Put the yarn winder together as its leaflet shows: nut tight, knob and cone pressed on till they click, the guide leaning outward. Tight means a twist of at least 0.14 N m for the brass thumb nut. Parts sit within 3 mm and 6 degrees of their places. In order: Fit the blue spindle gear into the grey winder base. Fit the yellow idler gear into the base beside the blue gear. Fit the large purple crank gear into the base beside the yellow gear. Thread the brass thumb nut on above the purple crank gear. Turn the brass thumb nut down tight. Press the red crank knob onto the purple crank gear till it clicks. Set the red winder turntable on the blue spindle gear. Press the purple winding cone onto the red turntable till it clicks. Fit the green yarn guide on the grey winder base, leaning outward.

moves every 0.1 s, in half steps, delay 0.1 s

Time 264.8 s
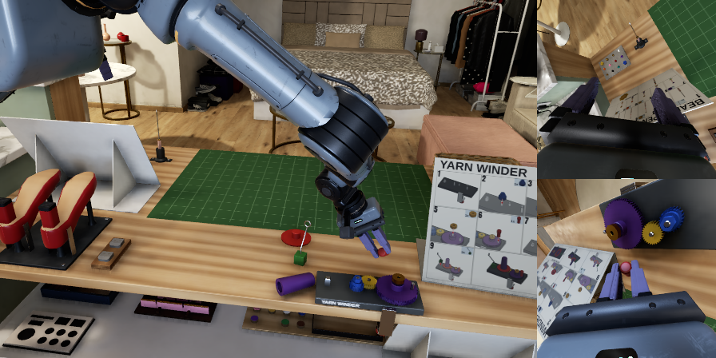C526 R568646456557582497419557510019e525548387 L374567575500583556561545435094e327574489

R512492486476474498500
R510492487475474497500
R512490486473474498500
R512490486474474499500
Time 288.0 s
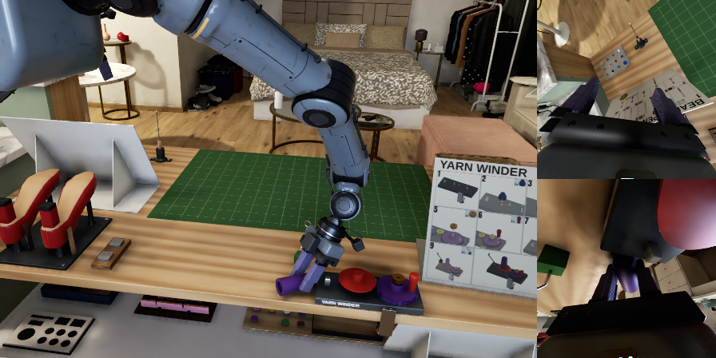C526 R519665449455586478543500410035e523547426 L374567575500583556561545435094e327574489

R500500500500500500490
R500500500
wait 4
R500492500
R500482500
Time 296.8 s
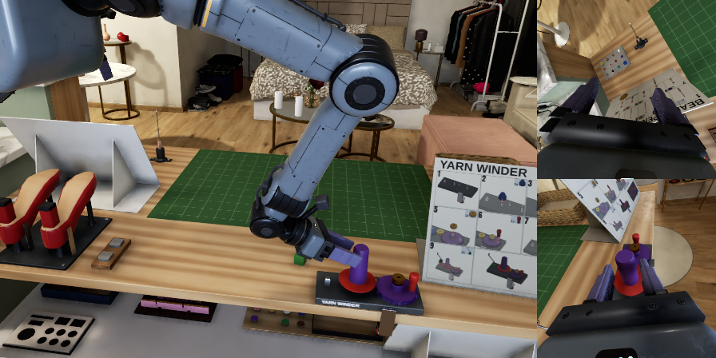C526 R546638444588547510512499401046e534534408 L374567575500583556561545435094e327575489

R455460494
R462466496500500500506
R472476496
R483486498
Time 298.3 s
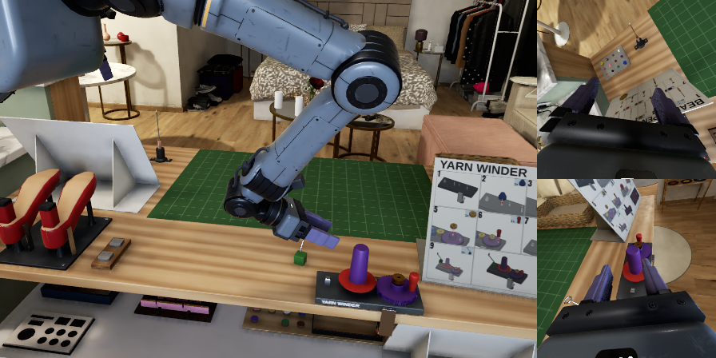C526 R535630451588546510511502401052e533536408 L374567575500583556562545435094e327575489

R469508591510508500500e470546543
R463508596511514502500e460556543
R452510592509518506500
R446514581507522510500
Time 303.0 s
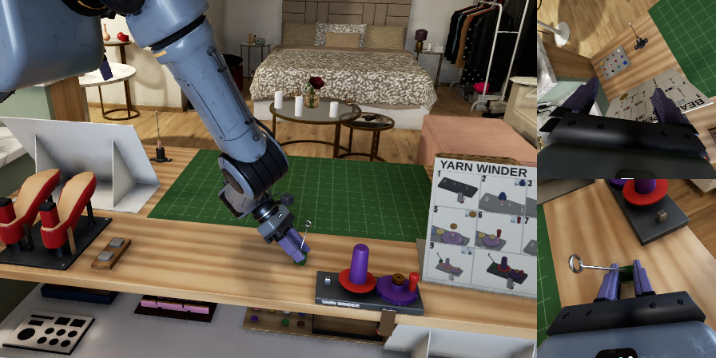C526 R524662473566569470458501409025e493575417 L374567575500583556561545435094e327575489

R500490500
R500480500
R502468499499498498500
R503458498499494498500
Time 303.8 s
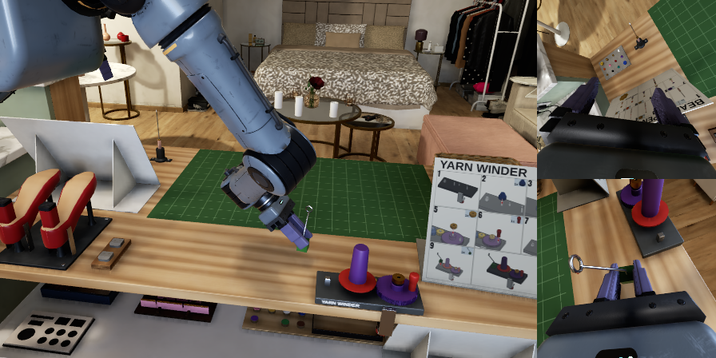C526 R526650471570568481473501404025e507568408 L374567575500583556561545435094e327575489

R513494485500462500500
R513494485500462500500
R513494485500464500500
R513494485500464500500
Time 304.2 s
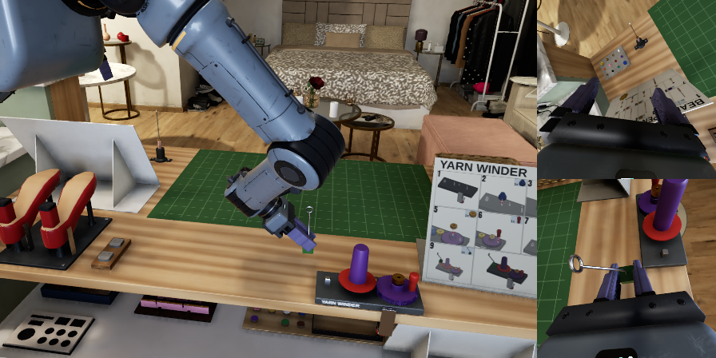C526 R529649468573568502502501400025e516560400 L374567575500583556561545435094e327575489

R512494483500462500500e535460471
R511494482500462500500e532460473
R509494483500462500500e533456477
R512492486500462500500
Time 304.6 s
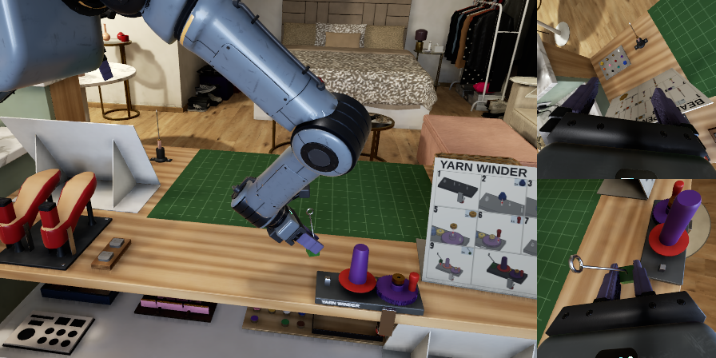C526 R531648464569568523531500405025e524551394 L374567575500583556561545435094e327574489

R511492484500464500500
R509492483500462500500
R508492484500462500500
R508492484500462500500
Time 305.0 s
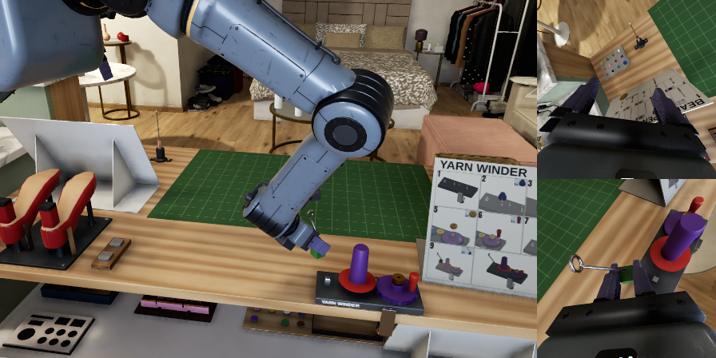C526 R533646460560568541557500418025e529542389 L374567575500583556561545435094e327574489

R508494484501462502500
R507496482501462502500
R507498482500464500500
R507502482500464500500
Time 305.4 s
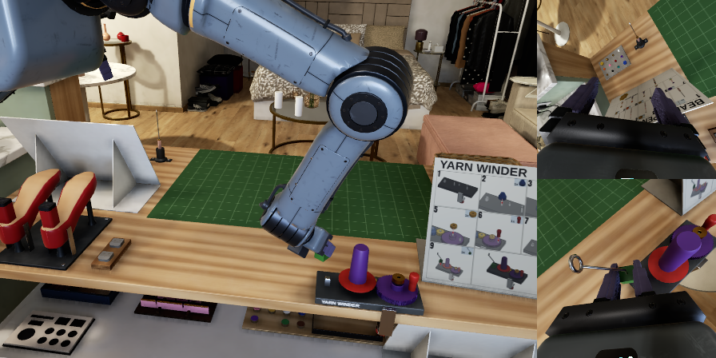C526 R534645456546568557578500437025e532534383 L374567575500583556561545435094e327574489

R505508484500462500500
R503512485500462500500
R503512485500462500500
R503510485500464500500
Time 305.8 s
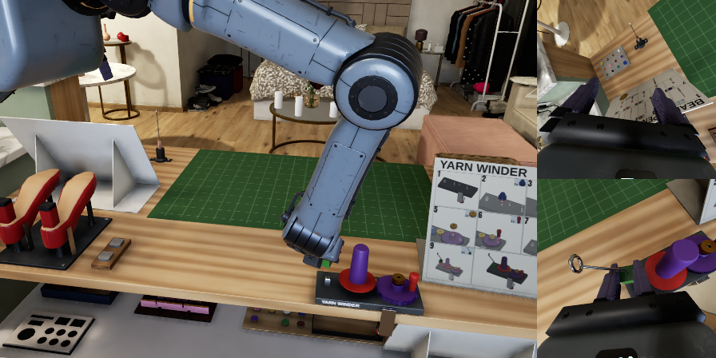C526 R535647453527568568593500462025e533530380 L374567575500583556561545435094e327574489

R503510485500466500500
R502510486500472500500
R501506492500480500500
R501504494500488500500
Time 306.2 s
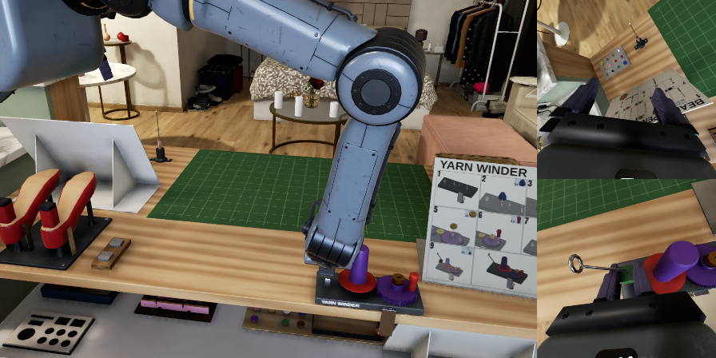C526 R536649450512568572599500483025e533529380 L374567575500583556561545435094e327574489

hold
hold
hold
hold
hold
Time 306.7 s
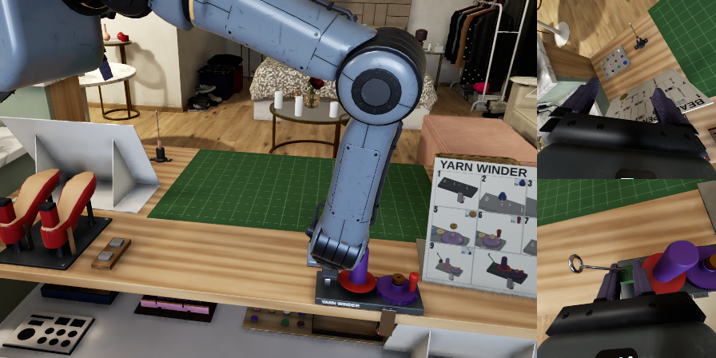C526 R536649450511568572599500485025e533529380 L374567575500583556561545435094e327574489

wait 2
R500502500500498500500
R500506500
R500510500
R499510498
R499510498
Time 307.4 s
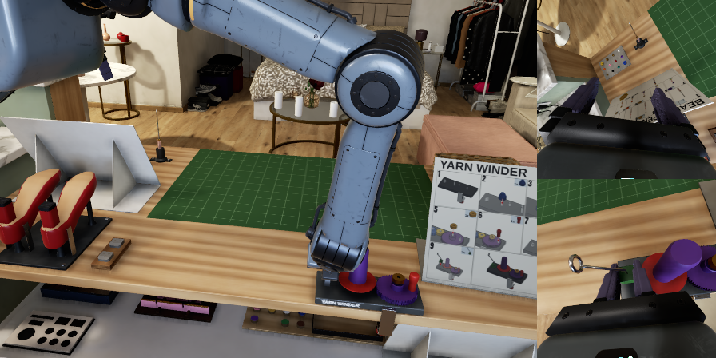C526 R536651450510568572599500486025e533531380 L374567575500583556561545435094e327574489

R500510500
R498510501
R500508500
R503508500
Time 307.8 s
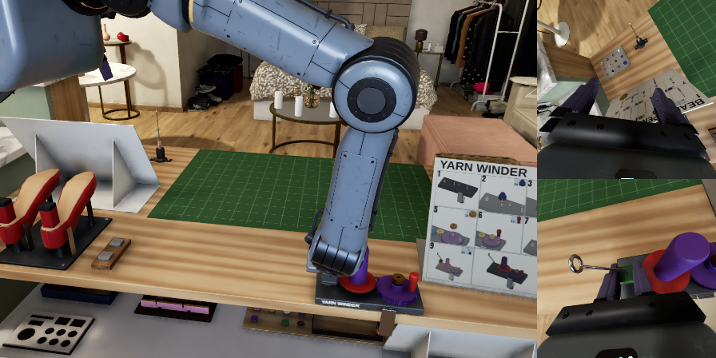C526 R536653450510568572599500486025e532533381 L374567575500583556561545435094e327574489

R500510500
R498510501
R500510500
R500510500
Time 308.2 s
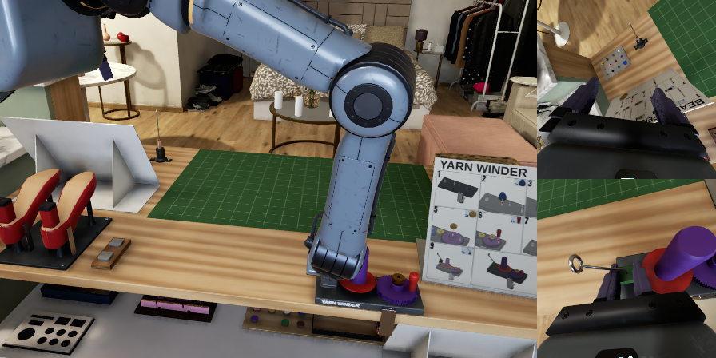C526 R536655450510568572599500486025e531535382 L374567575500583556561545435094e327574489

R500510500500498500500
R500510500
R499510498
R500508500500500500510
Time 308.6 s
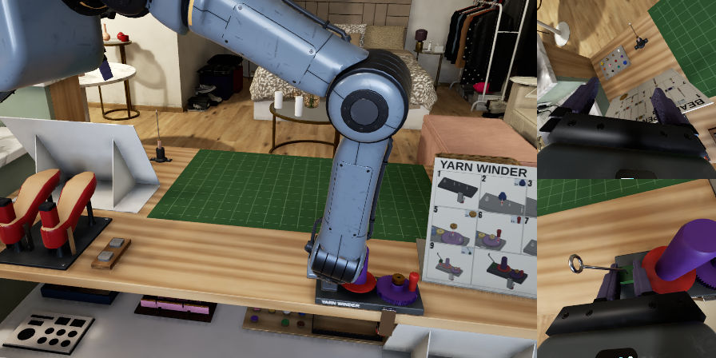C526 R536657450510568573599500487025e531537383 L374567575500583556561545435094e327574489

R500502500500500500505
hold
hold
hold
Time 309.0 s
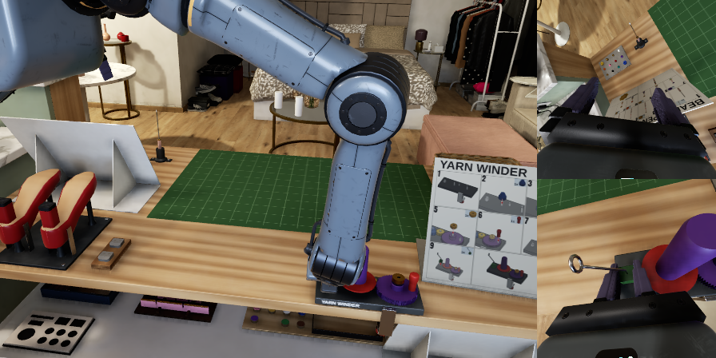C526 R536658450510568573599500487027e531537383 L374567575500583556561545435094e327574489

hold
hold
hold
R499494496
R499490488
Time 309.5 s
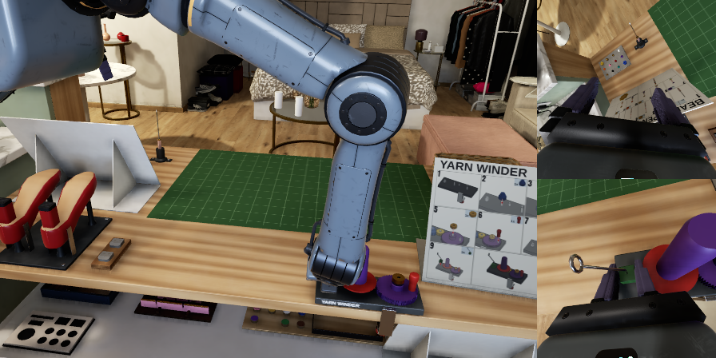C526 R536657449510568573599500487030e531536383 L374567575500583556561545435094e327574489

R499482478
R495472471
R494464462500502500500
R488460454499504498540
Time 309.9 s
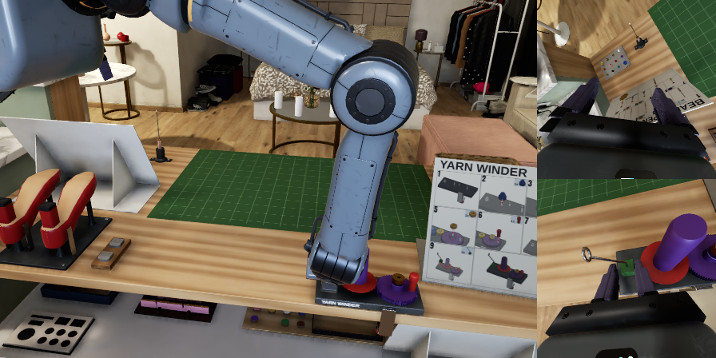C526 R535651443510568572599500486030e532530378 L374567575500583556561545435094e327574489

R477458450494506495500
R464460449491508492500
R452462446489512488500
R443464445486516488500
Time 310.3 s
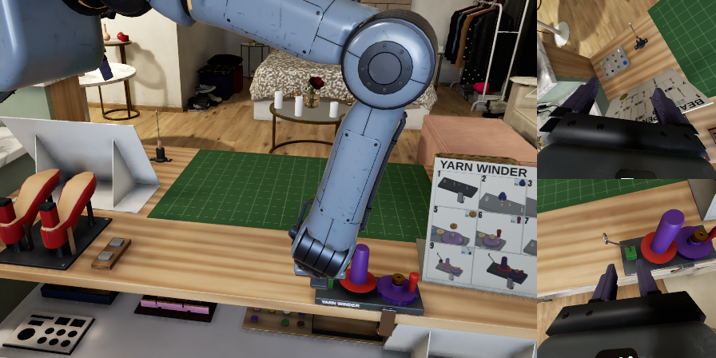C526 R527642431519572566598493480050e533521372 L374567575500583556562545435094e327574489

R445468451486516488500
R454474460489514488500
R468482471491510492500
R482490483494506495500
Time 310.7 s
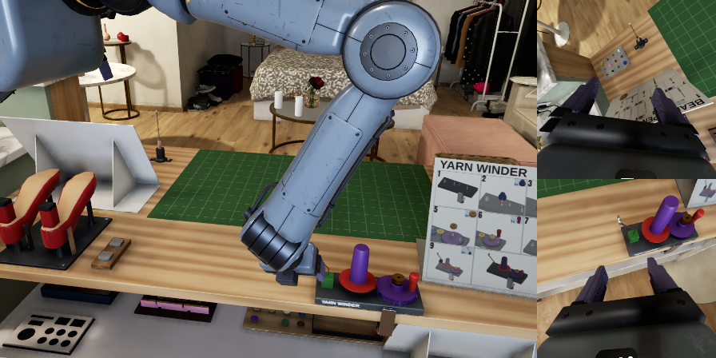C526 R517636422532576557594483471070e532520370 L374567575500583556561545435094e327574489

R492496493
hold
hold
hold
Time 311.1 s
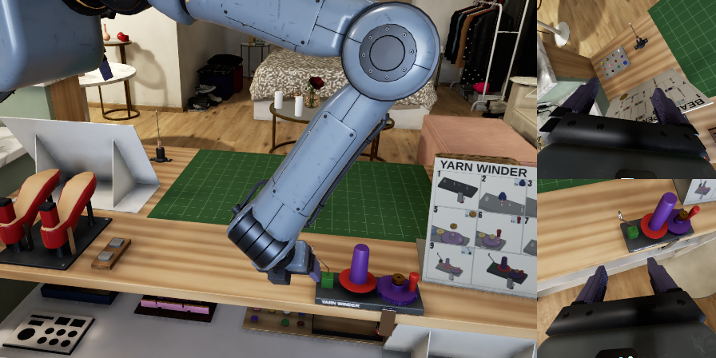C526 R516636422533576555593481470070e532520369 L374567575500583556561545435094e327574489

hold
hold
hold
hold
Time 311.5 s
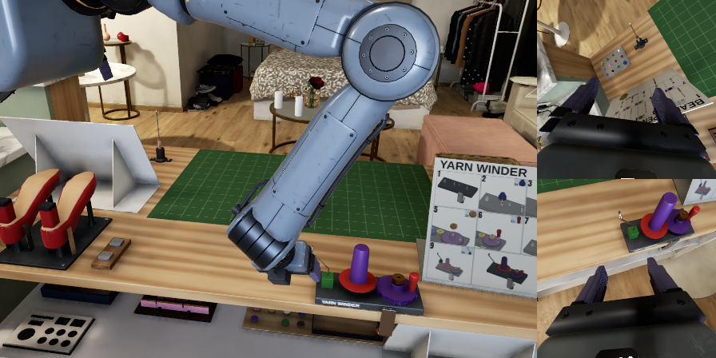C526 R516636422533576555594481470070e532521369 L374567575500583556561545435094e327574489

hold
hold
hold
hold
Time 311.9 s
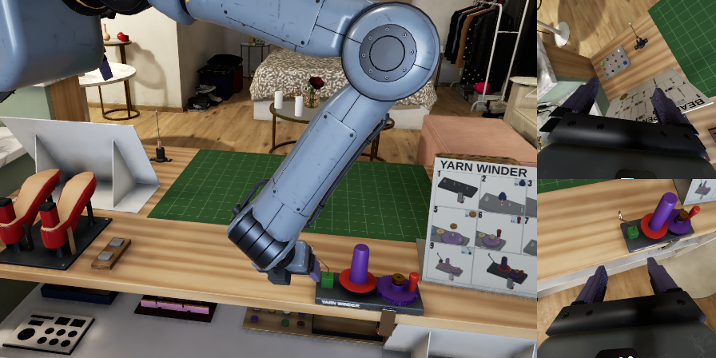C526 R516636422533576555594481470070e532521369 L374567575500583556561545435094e327574489

done
